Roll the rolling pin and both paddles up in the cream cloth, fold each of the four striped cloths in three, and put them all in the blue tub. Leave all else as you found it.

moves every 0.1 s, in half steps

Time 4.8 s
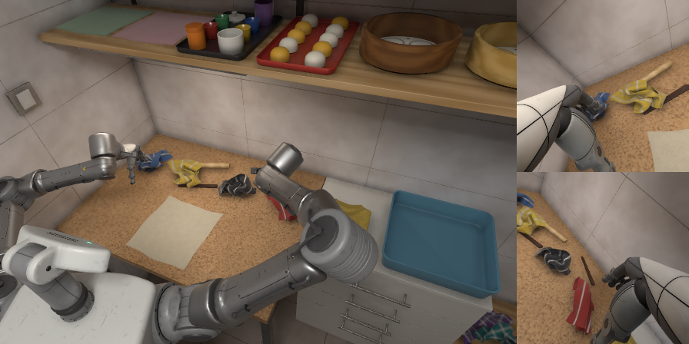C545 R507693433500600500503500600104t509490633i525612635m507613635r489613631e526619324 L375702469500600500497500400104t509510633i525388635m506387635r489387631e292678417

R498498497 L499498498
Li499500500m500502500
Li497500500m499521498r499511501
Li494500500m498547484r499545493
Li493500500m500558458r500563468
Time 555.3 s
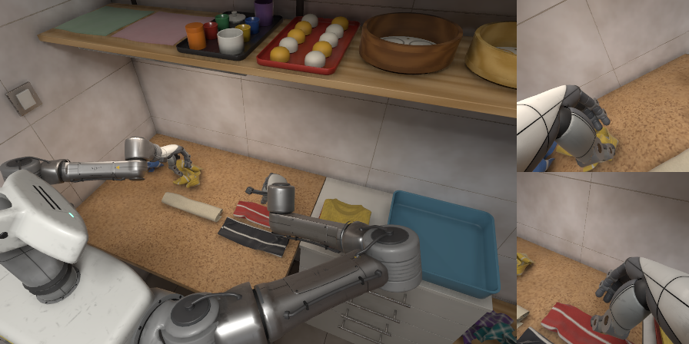C545 R494707434467591525531485594030t515528634i526574635m507574635r489544571e556641329 L415712478522598501460509409030t515473634i526426636m507426635r489457571e309663423

hold
hold
hold
R500498496502500503500t500499500i500501500m500501500 L498502501499494498500t500498500i500502500m500502500
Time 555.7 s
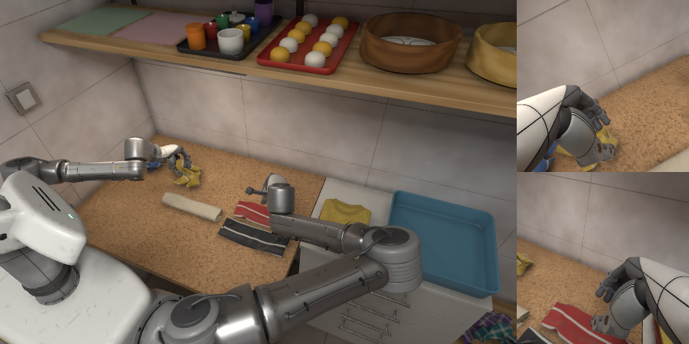C545 R494707433467591525531485594030t515528634i526574635m507574635r489544571e556641329 L415712477522598501460510409030t515473634i526426636m507426635r489457571e309663423

R500498491502502508500 L498504501500488496500t500495499
R499498487505504513500 L496508500502482495500t501490498i499504499m500504499r500500498
R500500484504504516500 L496510500502478495500t500498500i500501500m500501500r500500501
R502500483506504519500 L494514501501474493500t500502500r500500501
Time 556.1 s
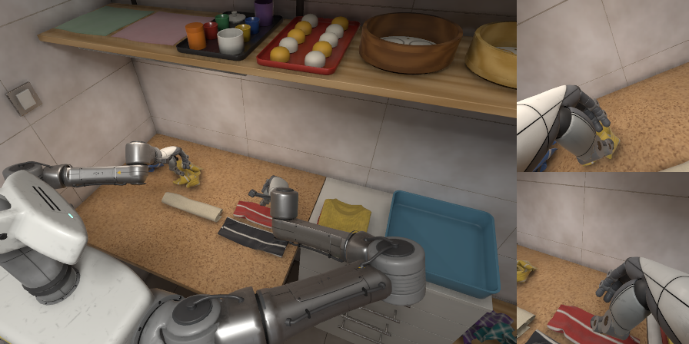C545 R494706431459587529535486593032t515527634i526575635m507575635r489544571e558644325 L414714478525597504473511404021t516467634i525429635m507429635r489457571e309667422

R501498481507504521500 L497514502500470491500t499505501
R498498480507504521500 L494516501500468491500
R498498480507504521500 L495516503500470491500
R501500481507504521500 L493516504501470493500
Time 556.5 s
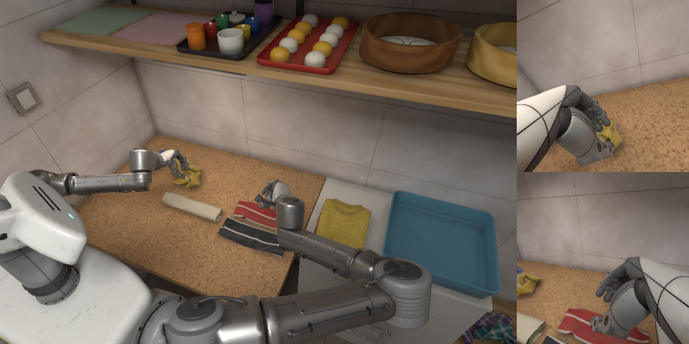C545 R493706428448578534540487591032t515527634i526575635m507575635r489544571e559651317 L413717479530595509496511401026t515470634i526429636m507429635r489457572e311675421

R499500482507504521500 L495516503501470493500e520532498
R499500482507504521500 L494516501500468491500e521530497
R498500480508506523500 L494516501500468491500
R498500480508506523500 L495516503501470493500
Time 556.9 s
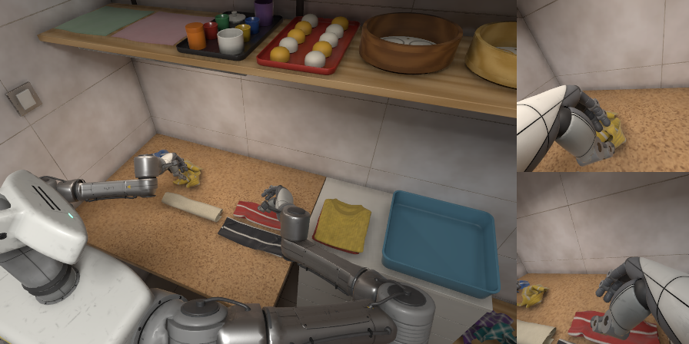C545 R493706425438567540545489588032t515527634i526575635m507575635r489544571e559660309 L412721480533593516519510402026t515471634i526429636m507429635r489457572e314681420

R498502480507504521500 L495516503501470493500
R496500481507504521500 L495516503500470491500
R496500481508504523500 L495516503500468491500
R496500481508504523500 L495516503501468493500
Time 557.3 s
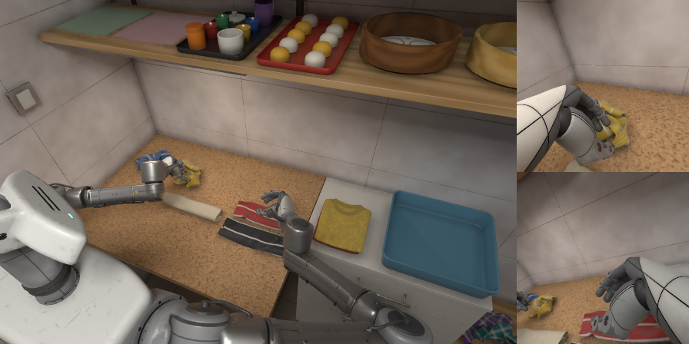C545 R492706421430555545549491587032t515527634i526575635m507575635r489544571e557671301 L411724482535591523540508409026t515471634i526429636m507429635r489457572e319688418

R496500481507504521500 L496516500501470493500e530526499
R496500481507504521500 L495516503501470493500
R496500481506504522500 L495516503500470491500
R496500481507506524500 L495516503500470491500
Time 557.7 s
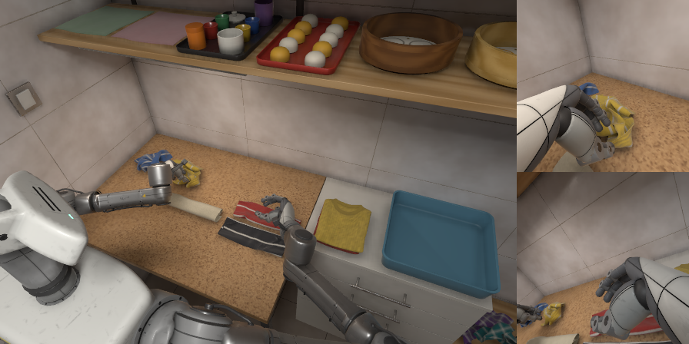C545 R492705418424542550553495585032t515527634i526575635m507575635r489544571e554682293 L410728483534589531559505420026t515471634i526429636m507429635r489457572e325694417

R496500481507506521500 L495516503501470493500
R496502484506504519500 L497514502501470493500
R497500486508504518500 L497512502501474493500
R498500488506504515500 L497510502499480494500e522510499
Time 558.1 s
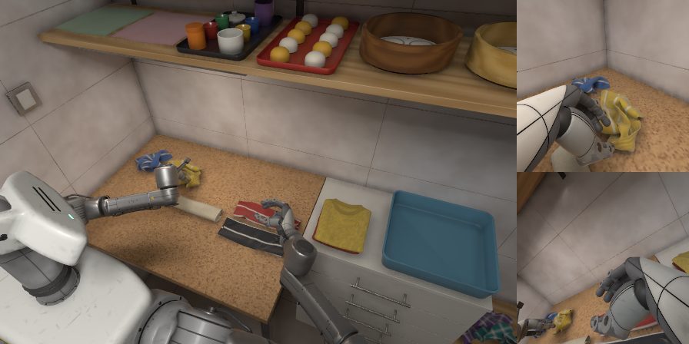C545 R491705415421530553556498583032t515527634i526575635m507575635r489544571e547693286 L410731484532587537573502432026t515471634i526429636m507429635r489456572e331700415

R497500490504502511500 L496508500500484496500
R497498495
hold
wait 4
L498498501
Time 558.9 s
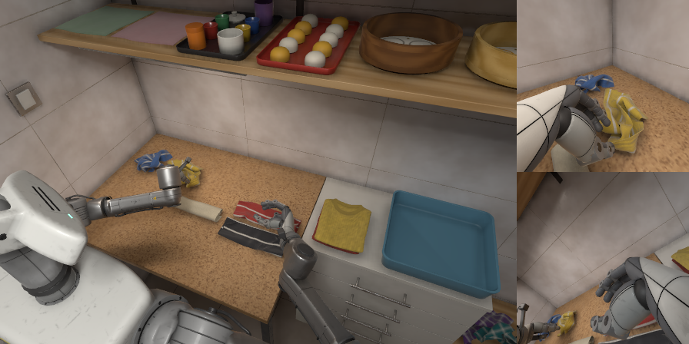C545 R491705414420525555556500583032t515527634i526575635m507575635r489544571e544697283 L409732484531587539578500437026t515471634i526429636m507429635r489457572e333701415

hold
hold
hold
L502504499500502500500t500497500i500501500m500501500
L506510499500504500500t501493498i500504499m500503499r500500498
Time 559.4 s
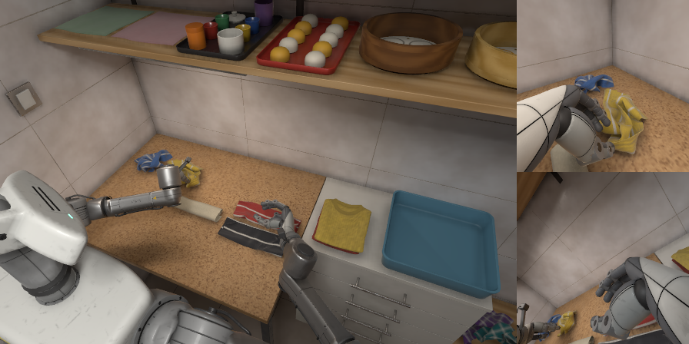C545 R491705414420525555556500583032t515527634i526575635m507575635r489544571e544697283 L410732484532587538577500436025t515470634i526429636m507429635r489456572e333701415

L511516499500508500500t500499500i500501500m500501500r501500500
L512520500500510500500r501500500
L511524503500508500500r500500501
L511524503
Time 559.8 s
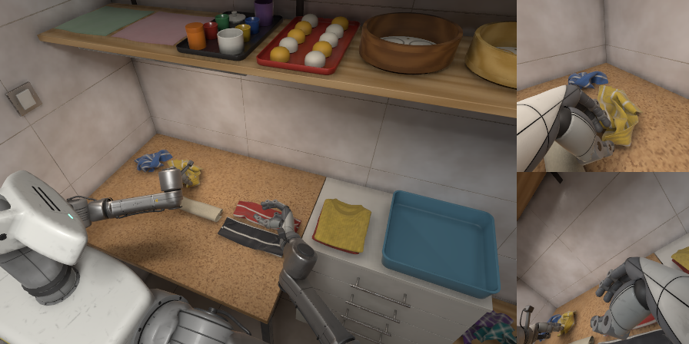C545 R491705414420525555556500583032t515527634i526575635m507575635r489544571e544697283 L412737485533587536574500432022t515469634i526430635m507430635r490456571e333702415

L510522506
L508522507
L507520508e514502504
L507520508e512500505
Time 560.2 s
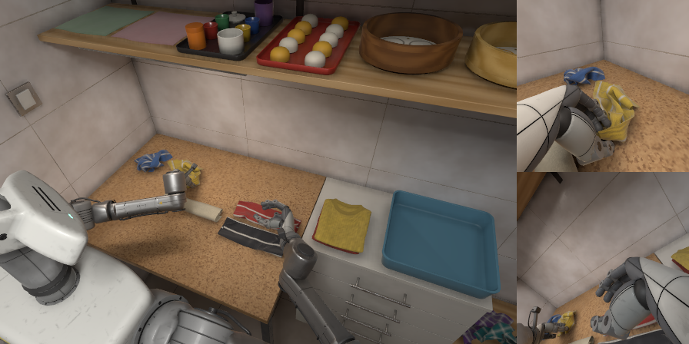C545 R491705414420525555556500583032t515527634i526575635m507575635r489544571e544697283 L414742486534587536573500432023t515469634i526430635m507430635r489456571e336703414

L505514509
L503510505
L501504502
hold
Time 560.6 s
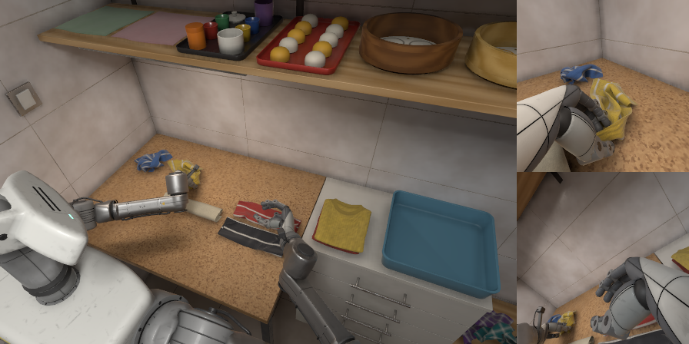C545 R491705414420525555556500583032t515527634i526575635m507575635r489544571e544697283 L415744488534587536573500432023t515469634i526430635m507430635r489456571e337703415

hold
Lt500498500i500502500m500501500
Lt501495500i500505500m500505500
L497498499i500505500
Lt501495500i500506500m500505500
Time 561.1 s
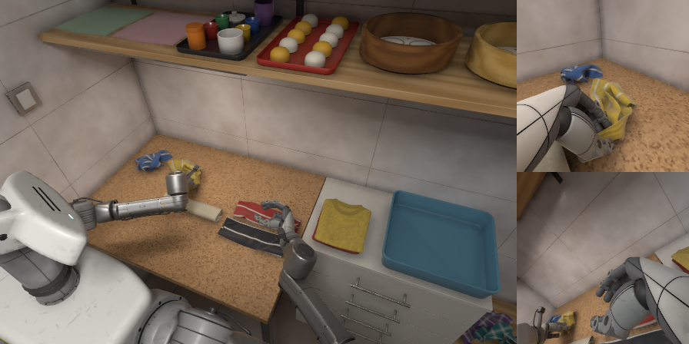C545 R491705414420525555556500583032t515527634i526575635m507575635r489544571e544697283 L415744488534587536573500432015t516465634i526434636m507434635r489456571e337703415

Lt501496500i500506500m500505500
Lt501496500i500506500m500505500
Lt501496500i500506500m500505500
Lt501496500i500506500m500505500
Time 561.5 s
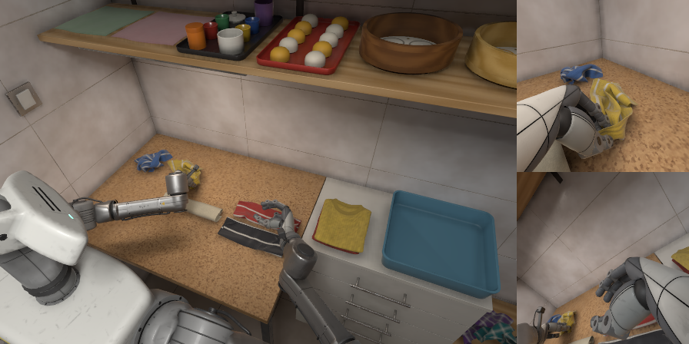C545 R491705414420525555556500583032t515527634i526575635m507575635r489544571e544697283 L415744488534587536573500432003t517460634i526442636m507440635r489456571e337703415

Lt501496500i500506499m500505500
Lt501496500i500507499m500505500
Lt501495500m500506500
Lt501494500m500506500
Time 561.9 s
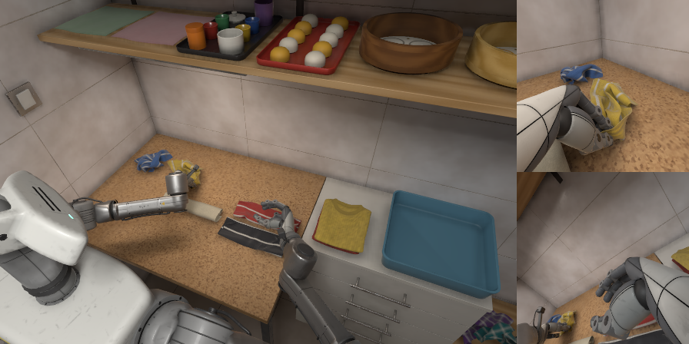C545 R491705414420525555556500583032t515527634i526575635m507575635r489544571e544697283 L415744488534587536573500432000t517459635i527446636m507445636r489456571e337703415

Lt501495499i498502499m500502499
Lt501489497i497505499m499506497r500500499
Lt502482494i497508497m498509495r500500497
Lt503478491i497511495m498511494
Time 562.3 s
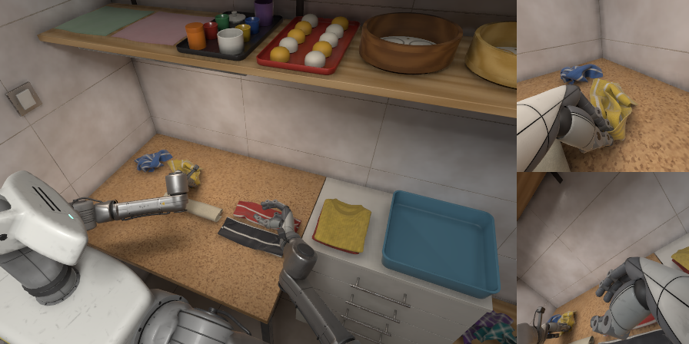C545 R491705414420525555556500583032t515527634i526575635m507575635r489544571e544697283 L415744488534587536573500432000t517458636i526447635m506448636r489456569e337703415

Lt503478492r500500497
Lt503478491m500509495r500500497
L498498501t503478492r500500497
Lt503478492r500500497
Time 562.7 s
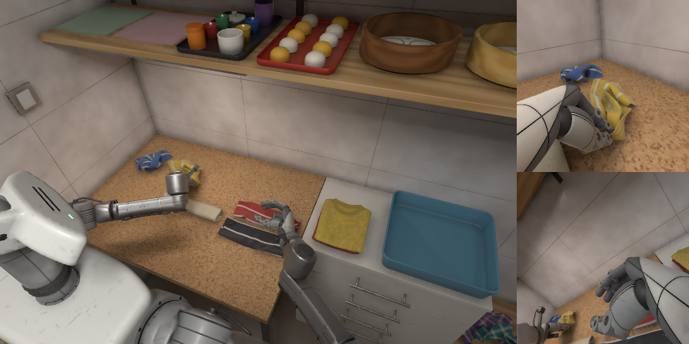C545 R491705414420525555556500583032t515527634i526575635m507575635r489544571e544697283 L415744488534587536573500432000t517458635i527448635m508449635r489456566e337703415

Lt503478492r500499497
L497498499t503478492r500499497
Lt503478492r500499497
L496498500t503478492
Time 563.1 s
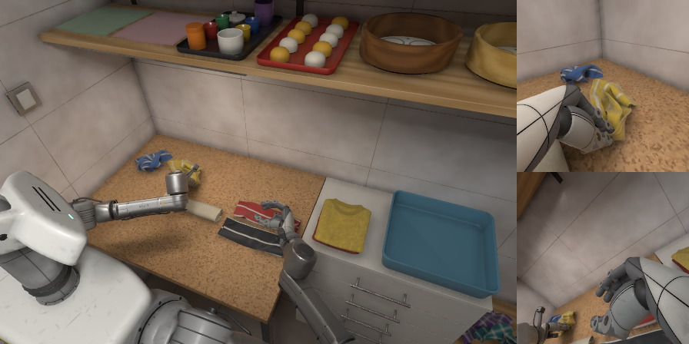C545 R491705414420525555556500583032t515527634i526575635m507575635r489544571e544697283 L415744488534587536573500432000t517458635i527448635m508449635r489455562e337703415

Lt503478492r500499498
Lt503478492
Lt503478492r500498499
Lt503478492
Lt503478492
Lt503478492
L499492498t503478492
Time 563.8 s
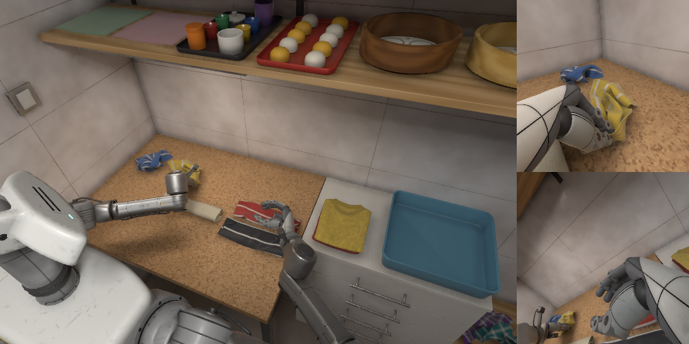C545 R491705414420525555556500583032t515527634i526575635m507575635r489544571e544697283 L415744488534587536573500432000t517458635i527448635m508449635r489453560e337703415

L497484499t503478492
L497474499t503478492
L496468500t503478492
L496464500t503478492
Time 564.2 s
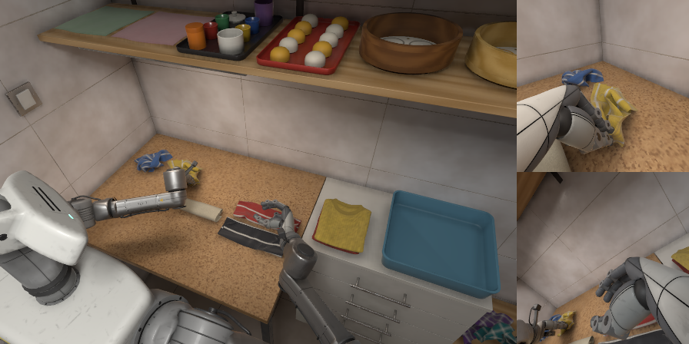C545 R491705414420525555556500583032t515527634i526575635m507575635r489544571e544697283 L414740489534587536573500432000t517458635i527448635m508449635r489453560e336702415

L496464500t503478492
L497464499t503478492e498484513
L497464499t503478492
L496464500t503478492
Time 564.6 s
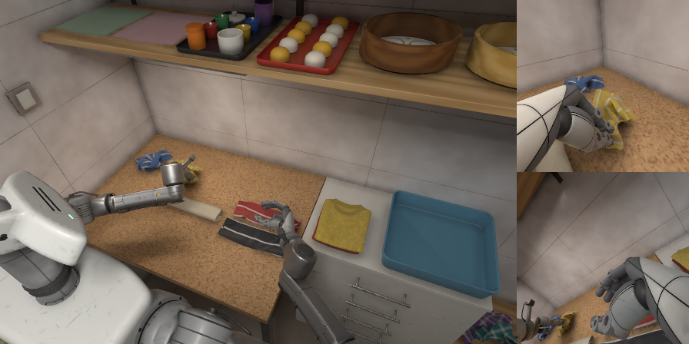C545 R491705414420525555556500583032t515527634i526575635m507575635r489544571e544697283 L414733489534587537573500432000t517458635i527448635m508449635r489453560e335699417

L497464499t503478492
L497470499t503478492
L497480499t503478492
L497490499t503478492
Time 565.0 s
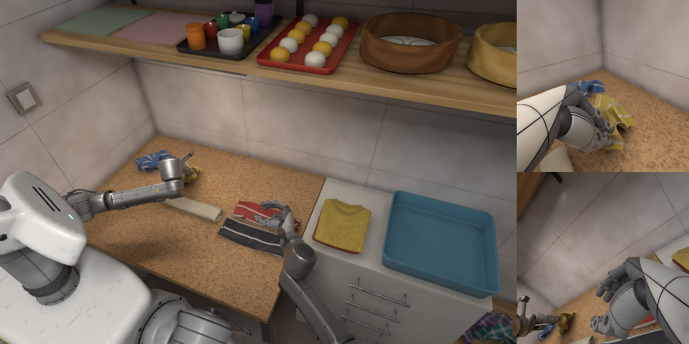C545 R491705414420525555556500583032t515527634i526575635m507575635r489544571e544697283 L414727489534587536573500432000t517458635i527448635m508449635r489453560e335697419

Lt503478492
Lt503478492
Lt503478492
L499496498t503478492
L500488500500502500500t503478492
L501478502501504502500t503478492
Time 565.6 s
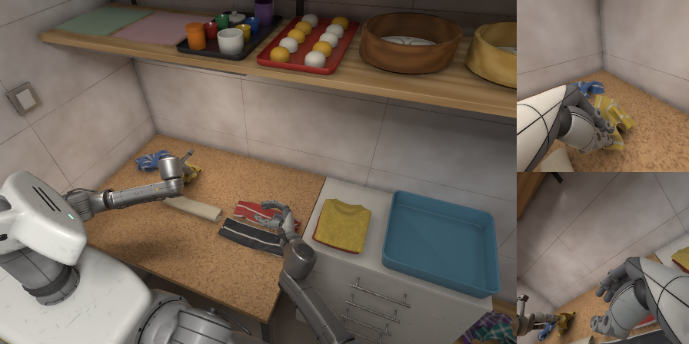C545 R491705414420525555556500583032t515527634i526575635m507575635r489544571e544697283 L414725489534587536573500431000t517458635i527448635m508449635r489453560e335697419

L502468503504504502500t503478492e501480513
L503458505505506504500t503478492
L504450507506508503500t503478492
L503446505506512503500t503478492
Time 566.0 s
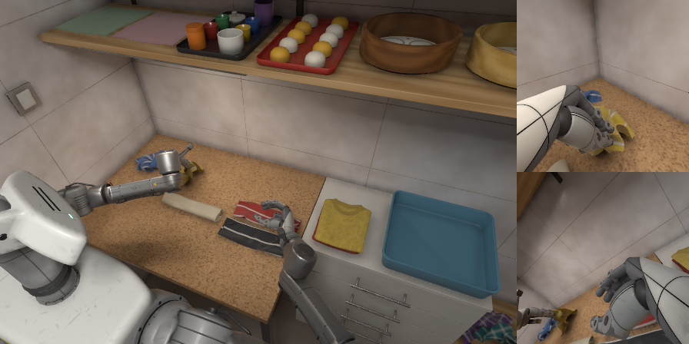C545 R491705414420525555556500583032t515527634i526575635m507575635r489544571e544697283 L414718490533587537570504429000t517458635i527448635m508449635r489453560e335693422

L503442505509512504500t503478492
L503440505510514506500t503478492e491468517
L502440503510514506500t503478492e488466516
L502440503510516506500t503478492e487468514
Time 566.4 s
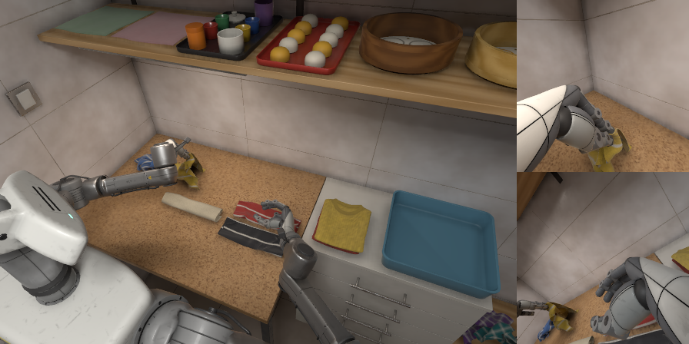C545 R491705414420525555556500583032t515527634i526575635m507575635r489544571e544697283 L415706492534585540562511423000t517458635i527449635m508449635r489453560e332687425

L501440502510516506500t503478492e486470512
L502438499512516505500t503477492e485470511
L502436496514518504500t503477492e483466510
L504434495515518506500t503477492
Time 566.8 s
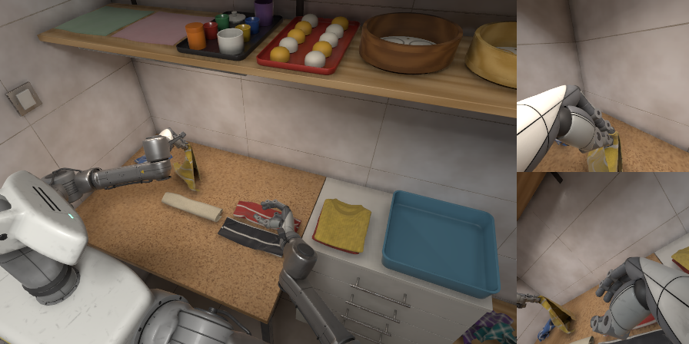C545 R491705414420525555556500583032t515527634i526575635m507575635r489544571e544697283 L416692492535583543551522417000t517458636i527449635m508448635r489453560e329680427

L504430495517520506500t503477492
L508426493519524505500t503477492
L510426490522526506500t503477492e475462505
L514426488522526506500t503477491
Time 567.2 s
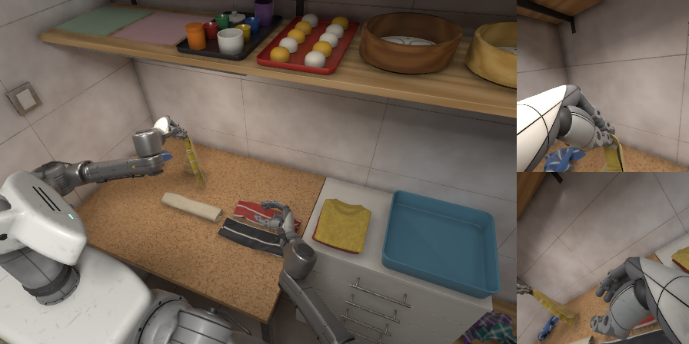C545 R491705414420525555556500583032t515527634i526575635m507575635r489544571e544697283 L418677491539578549535536414000t517458636i527449635m508448636r489453560e324673428

L518428487522526506500t503477491
L518432487522526506500t503477492i496508497
L520438486519528505500t503477492
L522446485516528507500t503477492e483466503
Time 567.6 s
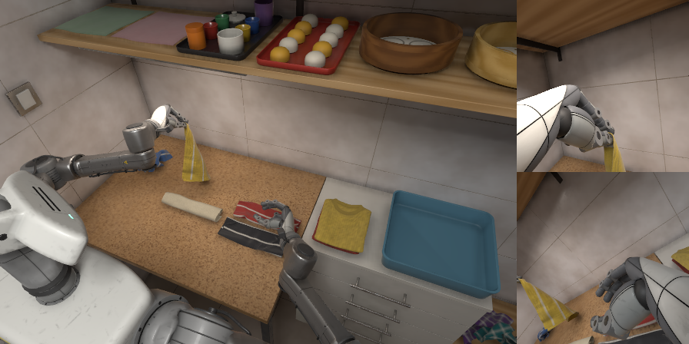C545 R491705414420525555556500583032t515527634i526575635m507575635r489544571e544697283 L423664489545573551516549415000t517457636i526448635m508448636r489453560e321667429

L526456481511526507500t503478492e491468505
L528462477509526508500t503478492i497510496e496472505
L533466465508526509500t503478492e501474506
L539468455508526509500t503478492e507478508
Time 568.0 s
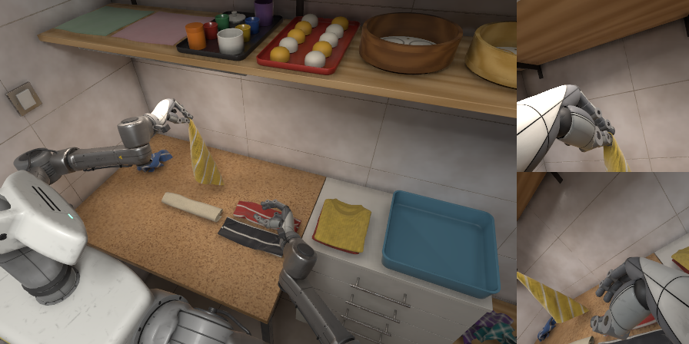C545 R491705414420525555556500583032t515527634i526575635m507575635r489544571e544697283 L430656483549573547497556417000t517458636i527448635m508448636r489453560e319660430

L543470446507526508500t503478491i496509496e515480510
L545476442505524509500t503478491e516480512
L544482440504524507500t503477492
L545488442504522507500t503477492
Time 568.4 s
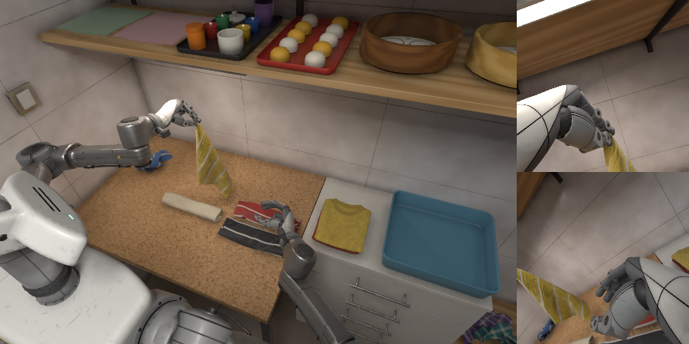C545 R491705414420525555556500583032t515527634i526575635m507575635r489544571e544697283 L440652472552575542480558421000t517458636i526449635m508448636r489453560e322656432

L543494446501520506500t503477492
L544496448498520508500t503477492
L545498449496518509500t503477492
L543498450494516510500t503477492e534478515
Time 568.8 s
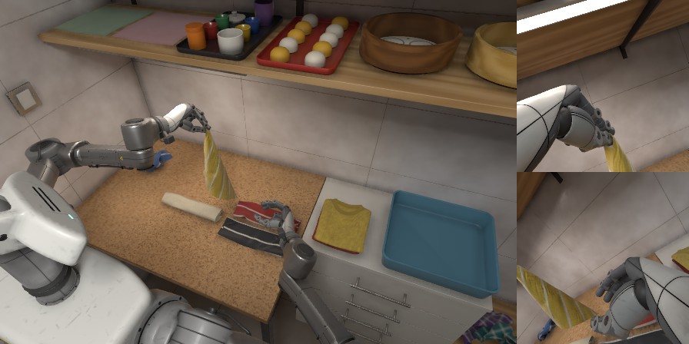C545 R491705414420525555556500583032t515527634i526575635m507575635r489544571e545697283 L449652461552578534467556424000t517458636i526449635m508448636r489453560e329655434

L540498452493514511500t503477492
L535498457492512509500t503477492
L530500464493510508500t503477492
L522500474494508506500t503477492
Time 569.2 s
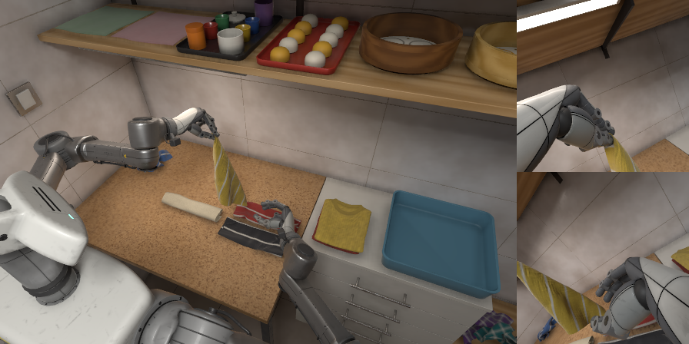C545 R491705414420525555556500583032t515527634i526575635m507575635r489544571e544697283 L457653452549583526457549424000t517458636i526449635m508448636r489453560e336651437

L510498485t503477492
Lt503477492
Lt503477492
Lt503477492
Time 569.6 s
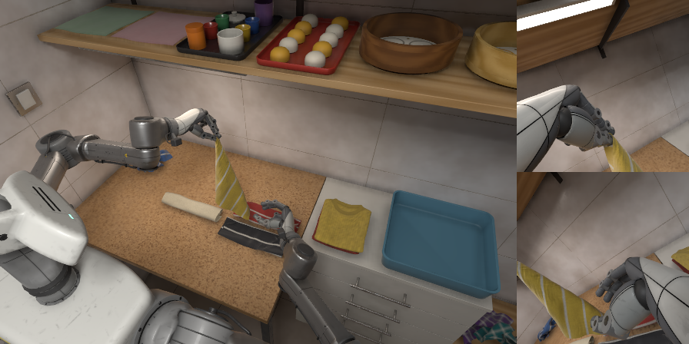C545 R491705414420525555556500583032t515527634i526575635m507575635r489544571e544697283 L457653451549584525456548424000t517458636i526449635m508447636r489453560e338650438

Lt503477492
Lt503477492
Lt503477492
Lt503477492
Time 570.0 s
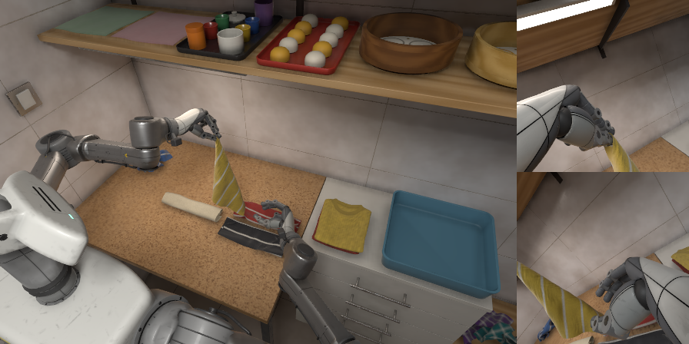C545 R491705414420525555556500583032t515527634i526575635m507575635r489544571e544697283 L457653451549584524456548424000t517457636i527449635m508447636r489453560e338650438

Lt503477492 B497499500
Lt503477492 B487496500
Lt503477492 B474492500
Lt503477492 B460488500
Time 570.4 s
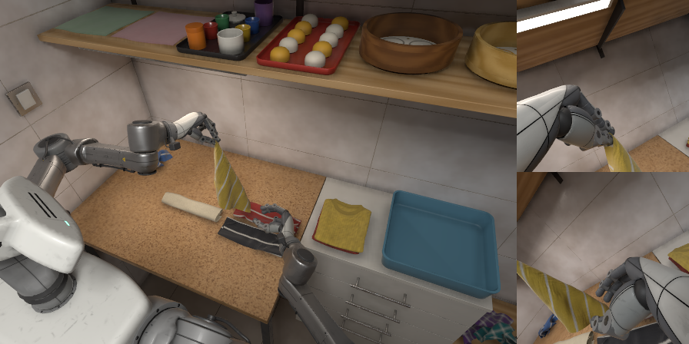C545 R491706410420525554556500583032t515527634i526575635m507575635r489544571e544697278 L457654448549584524456548424000t517457636i527449635m508447636r489453560e337650432

Lt503477492 B449485500
Lt503477491 B442483500
Lt503477491 B439482500
Lt503477492 B440483499
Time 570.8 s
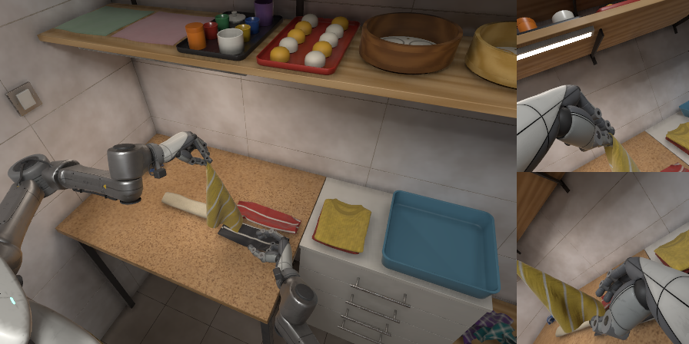C545 R487705382420525555556500583032t515527634i526575635m507575635r489544571e540697254 L453652419549584525456548424000t517458636i526449635m508447636r489453560e334650409

Lt503477492 B445484499
Lt503477492 B453486500
Lt503477492 B463489500
Lt503477492 B476493500
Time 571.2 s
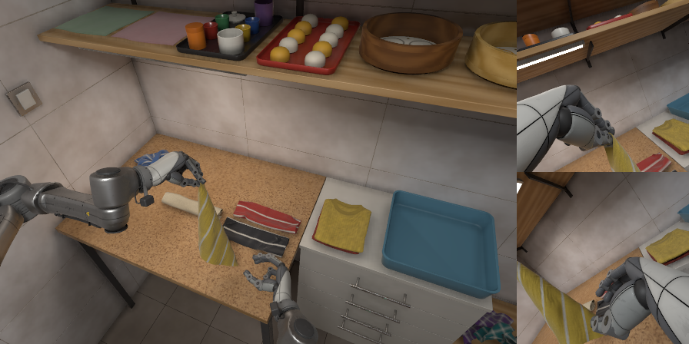C545 R484705363420525555557500582032t515527634i526575635m507575635r489544571e538697234 L451652400549584525456548424000t517457636i527449635m508447636r489453560e331650388

Lt503477492
Lt503477492
Lt503477492
Lt503477492
